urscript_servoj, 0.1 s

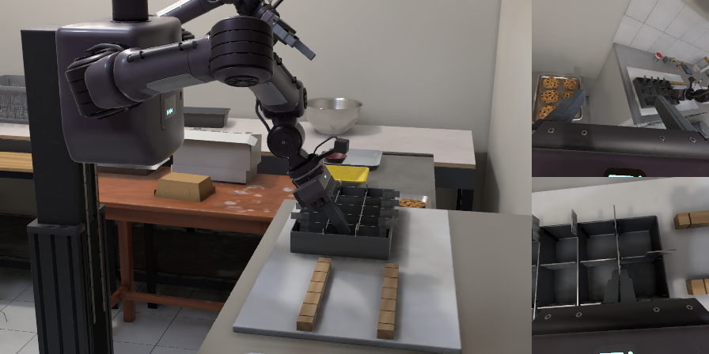R joints 108 24 -118 118 -67 -28 3, 493 -79 46, 55 -3 -83, -4 -100 0, 1. L joints 91 131 -63 113 -61 50 -86, 339 482 323, 73 -47 -50, -31 -87 38, 110. Torso joints 748. Base. Camera 561 -1433 554, -15 95 -29, 99 16 0
servoj([1.8797, 0.4214, -2.0575, 2.0529, -1.1632, -0.4961, 0.0596]) # right
rq_move(253) # right
servoj([1.5893, 2.2789, -1.0992, 1.9743, -1.0701, 0.8717, -1.5070]) # left
rq_move(0) # left
set_torso([0.748])
set_base([0.000, 0.000, 0.0000])

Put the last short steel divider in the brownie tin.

servoj([1.8766, 0.4171, -2.0568, 2.0507, -1.1652, -0.4962, 0.0617]) # right
rq_move(204) # right
set_base([0.000, 0.000, 0.0001])
